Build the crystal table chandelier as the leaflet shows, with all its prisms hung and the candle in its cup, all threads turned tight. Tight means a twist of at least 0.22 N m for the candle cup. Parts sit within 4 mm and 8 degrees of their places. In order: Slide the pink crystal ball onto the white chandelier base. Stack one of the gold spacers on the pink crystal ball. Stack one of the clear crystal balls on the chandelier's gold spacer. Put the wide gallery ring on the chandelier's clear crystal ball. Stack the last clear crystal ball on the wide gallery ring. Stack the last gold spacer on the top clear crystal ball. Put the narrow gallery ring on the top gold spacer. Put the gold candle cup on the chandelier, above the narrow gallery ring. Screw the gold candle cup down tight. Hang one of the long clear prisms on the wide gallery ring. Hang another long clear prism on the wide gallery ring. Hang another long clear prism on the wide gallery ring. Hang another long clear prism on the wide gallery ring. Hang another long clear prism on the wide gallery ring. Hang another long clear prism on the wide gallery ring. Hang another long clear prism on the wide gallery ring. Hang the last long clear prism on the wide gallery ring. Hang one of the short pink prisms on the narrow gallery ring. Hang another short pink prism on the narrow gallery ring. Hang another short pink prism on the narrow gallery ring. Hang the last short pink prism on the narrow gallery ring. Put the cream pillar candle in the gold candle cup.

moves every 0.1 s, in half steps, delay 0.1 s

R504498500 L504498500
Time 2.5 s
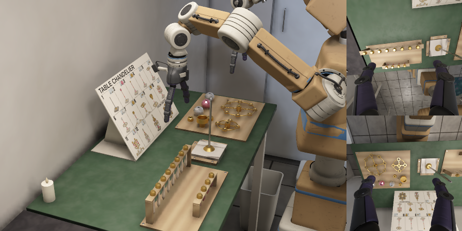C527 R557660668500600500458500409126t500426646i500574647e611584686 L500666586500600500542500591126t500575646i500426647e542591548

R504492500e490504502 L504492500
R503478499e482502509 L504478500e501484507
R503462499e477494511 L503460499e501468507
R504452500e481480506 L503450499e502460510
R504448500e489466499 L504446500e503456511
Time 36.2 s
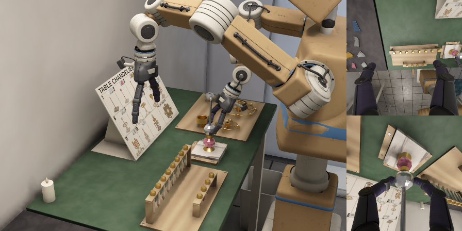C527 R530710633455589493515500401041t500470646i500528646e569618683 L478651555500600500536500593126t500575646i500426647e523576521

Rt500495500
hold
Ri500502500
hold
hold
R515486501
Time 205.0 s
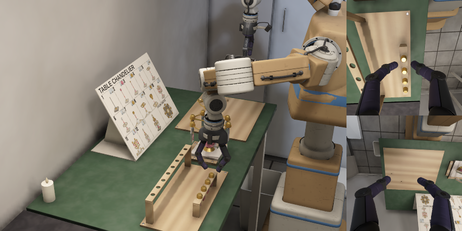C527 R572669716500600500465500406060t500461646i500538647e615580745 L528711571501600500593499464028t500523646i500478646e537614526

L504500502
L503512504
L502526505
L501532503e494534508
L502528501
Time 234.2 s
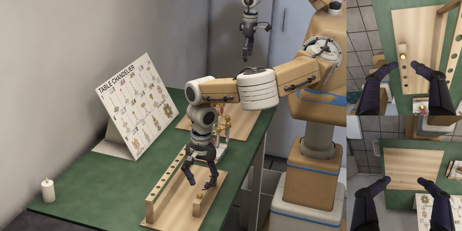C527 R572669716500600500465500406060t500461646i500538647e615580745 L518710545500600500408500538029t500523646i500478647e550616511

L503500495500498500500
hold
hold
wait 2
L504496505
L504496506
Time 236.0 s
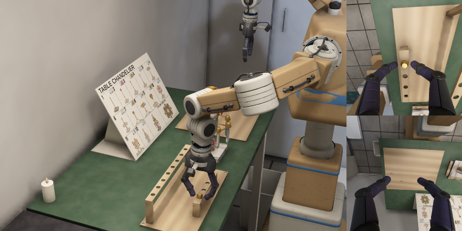C527 R572669716501600500465500406060t500461646i500538647e615580745 L518719544500600500407500536029t500523646i500478647e549620511

hold
Lt500495500i500506500
hold
Lt500495500i500506500
Lt500495500i500506500
Lt500499499i500502499
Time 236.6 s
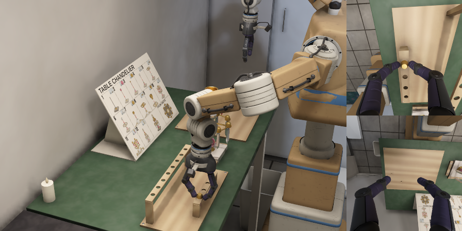C527 R572669716500600500465500406060t500461646i500538647e615580745 L518719544500600500407500536017t500517646i500484647e549620511

Lt500492497i500513495
Lt500483493i500525488
Lt500477489i500532482
L504492502
L504478502t500482492i500528486
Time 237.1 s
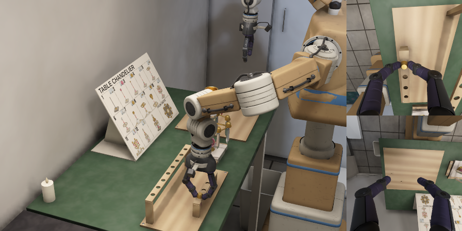C527 R572669716501600500465500406060t500461646i500538647e615580745 L518718544500600500407500536012t500514645i500486646e549620511

L504458502t500488495i500519492
L504432502t500491497i500515494
L503414504t500490496i500516493
L503408513t500487494i500520491
L505416530t500485493i500523489
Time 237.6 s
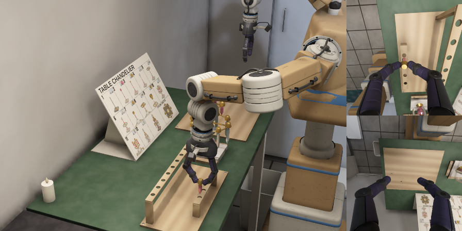C527 R572669716501600500465500406060t500461646i500538647e615580745 L518703544499600501407499536013t500515646i500486646e552616508

L509432561t500483492i500526487e470454536
L513446585t500481491i500529485e458442555
L513450597t500483492i500526487e456434569
L514454599t500481491i500529485e458442573
L514454599t500479489i500531482e462448579
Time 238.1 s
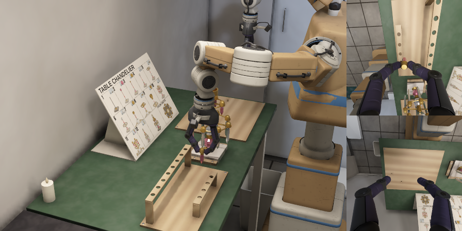C527 R572669716501600500465500406060t500461646i500538647e615580744 L520686566499600499407500536012t500514645i500486646e544601521

L514454599i500532482e470444586
L514456599e476446587
L513454601e481454589
L514454599
L513454599t500485494i500523489
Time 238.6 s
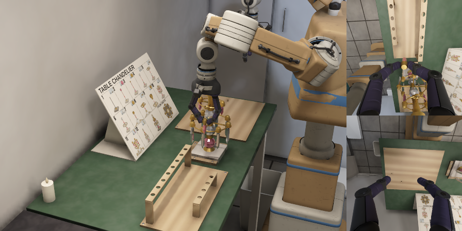C527 R572669716501600500465500406060t500461646i500538647e615580744 L522676590500600499407500536011t500514645i500486646e538590539

L513456597t500491497i500515494
L513460597e506464593
L513470594e514466595
L512482587
L510496564
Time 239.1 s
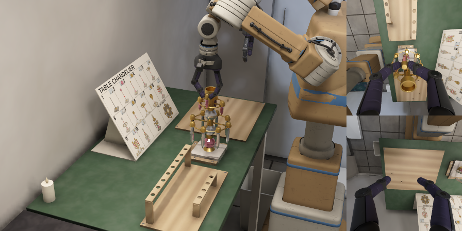C527 R572669716500600500465500406060t500461646i500538647e615580744 L525666618500600499407500536013t500515646i500486646e539580567

L507502539i500514494
L503502515
L502498501i500514495
hold
hold
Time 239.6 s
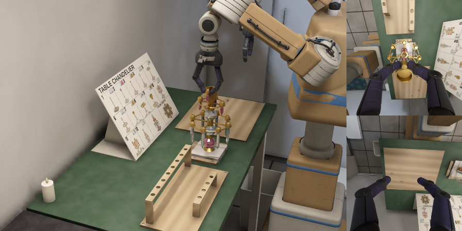C527 R572669716500600500465500406060t500461646i500538647e615580745 L526667624500600500407500536013t500515646i500486646e539581572

Lt500491496
hold
L500498496
L501500494
hold
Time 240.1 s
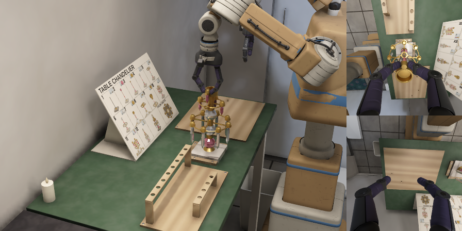C527 R572669716500600500465500406060t500461646i500538647e615580745 L526667623500600500407500536013t500515646i500486647e539581572

hold
hold
L502508496499500497500
L500518496498500495500
L499524497
L499526497
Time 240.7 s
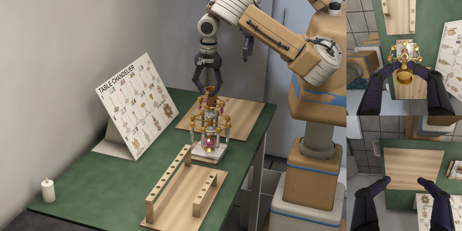C527 R572669716500600500465500406060t500461646i500538647e615580745 L526669623502600499407502536013t500515646i500486647e538582572

L502532496500500500500
L505536496
L504530497
L504520497t500493498i500511496
L504508497t500498499i500504499
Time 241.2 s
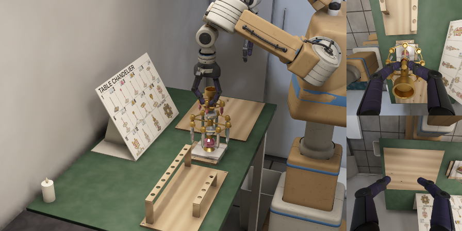C527 R572669716500600500465500406060t500461646i500538647e615580745 L525679623503600499407503536013t500515646i500486647e535588574

Lt500501500i500499500
Lt500503500i500497500
Lt500504500i500495500
Lt500506500i500493500
Lt500504500i500495500
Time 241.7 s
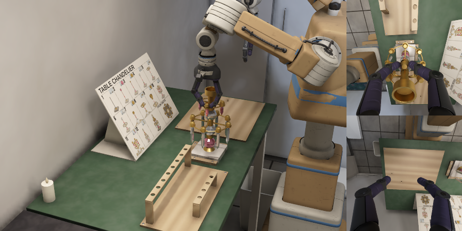C527 R572669716500600500465500406060t500461646i500538647e615580745 L526680623503600499407503536019t500518646i500483647e535588573

hold
hold
hold
L501482498
L500468496
L497464485
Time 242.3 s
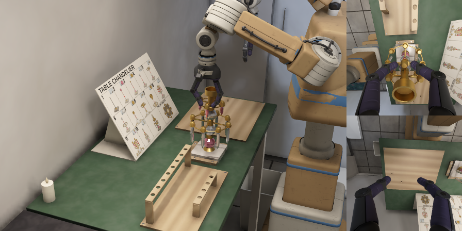C527 R572669716500600500465500406060t500461646i500538647e615580745 L525677623502600499407502536028t500522646i500478647e536587573

L492468467
L481476441
L472484418499500502500e506488436
L468488405e509490426
L467488402501500503500
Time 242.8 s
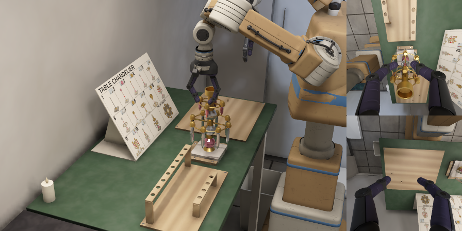C527 R572669716500600500465500406060t500461646i500538647e615580745 L520671609502600499407502536028t500522646i500478647e538583558

L469488408
L471490416
L479492435499500502500
L486492457
L495494479
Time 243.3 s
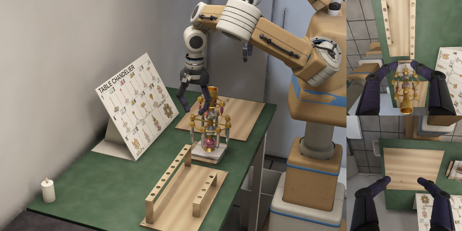C527 R572669716500600500465500406060t500461646i500538647e615580745 L513669589501600501407500536028t500522646i500478647e540584543

hold
hold
hold
hold
hold
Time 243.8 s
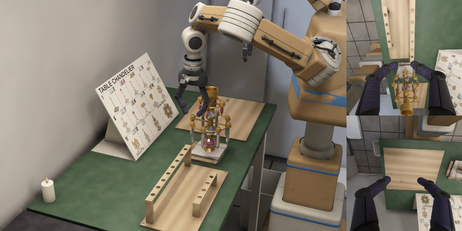C527 R572669716500600500465500406060t500461646i500538647e615580744 L512669586500600500407500536028t500522646i500478647e541584542

L504498500
L504498502
hold
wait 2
B500503497
B500511491
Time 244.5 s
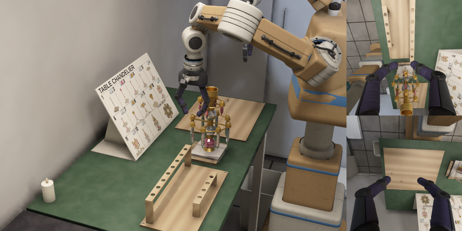C527 R572669716500600500465500406060t500461646i500538647e615580744 L512669586500600500407500536028t500522646i500478647e540584542

B500524481
B500536471
B501547462
B501555456
B501560452
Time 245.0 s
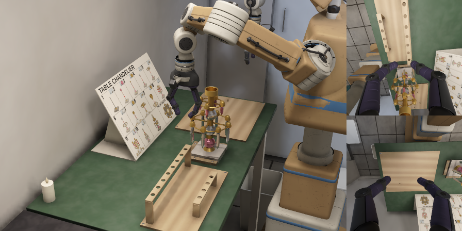C527 R574669707500600500457500410060t500461646i500538647e619580731 L504669583500600500410500543028t500522646i500478647e528584536

B501562450
B502562450
L502498496 B502556455
B501551459
B500543466
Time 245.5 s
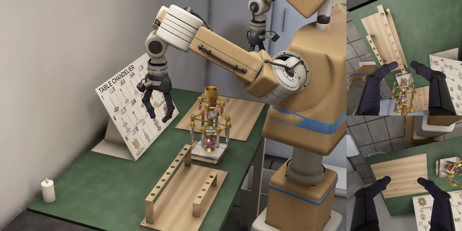C527 R575669684501600500441500420060t500461646i500538647e625580698 L482669576500600500420500560028t500522646i500478647e495584526

B500531475
B500519484
hold
hold
hold
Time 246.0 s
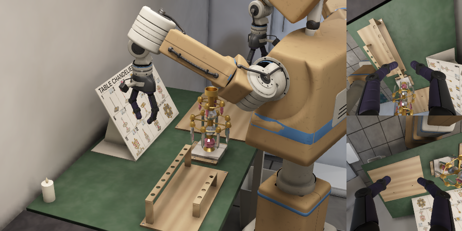C527 R575669677501600500435500424060t500461646i500538647e626580690 L475669575500600500424500565028t500522646i500478647e487584525

hold
hold
hold
hold
hold
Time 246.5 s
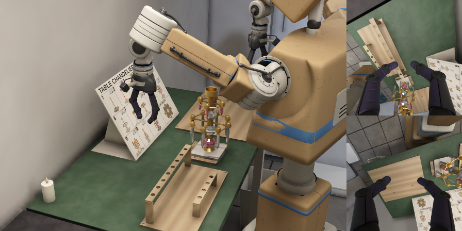C527 R575669677501600500435500424060t500461646i500538647e625580690 L475669575500600500424500565028t500522646i500478647e487584524

L493502496503492499500t500508500i500492500
L479510494505482496500t500512500i500488500
L461520489508470493500
L445526485513458493500
L437530483516452495500
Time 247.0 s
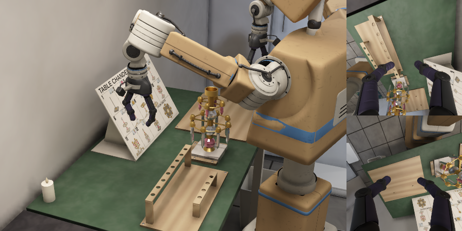C527 R575669677500600500435500424060t500461646i500538647e625580690 L470671574503600503416501555048t500533646i500468647e485587522

L435532482516450495500
L433534482518446496500e484552465
L435532482519448498500e487554464
L437532483521448499500e490556463
L437532483520448501500e492550471
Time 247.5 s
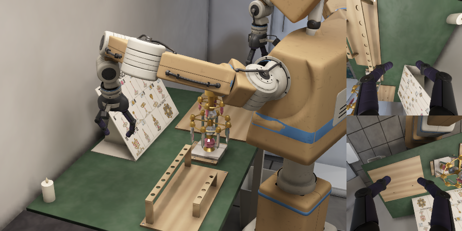C527 R575669677500600500435500424060t500461646i500538647e625580690 L450682570502597522400501507052t500534646i500466647e481603510

L433534482519446503500
L437532483518448505500
L436532485519448507500
L437532488517446511500
L437532488517446511500
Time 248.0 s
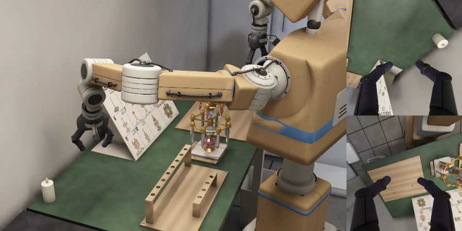C527 R575669677500600500435500424060t500461646i500538647e625580690 L431692565485592535409501459052t500534646i500466647e481613503

L438532486516446513500
L437532488515448514500
L438532489514448516500
L437532490513446518500
L439532491511448517500
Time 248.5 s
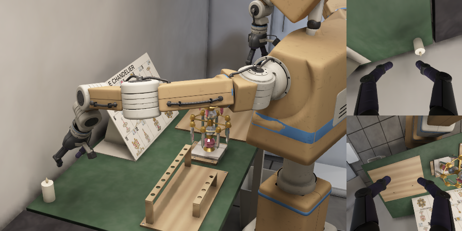C527 R575669677500600500435500424060t500461646i500538647e625580690 L413701561457584533440500420052t500534646i500466647e480622503

L441532492509450518500
L445528494507454517500
L459520497504464513500e491526552
L475512501502476510500e495514545
L490504502501488507500
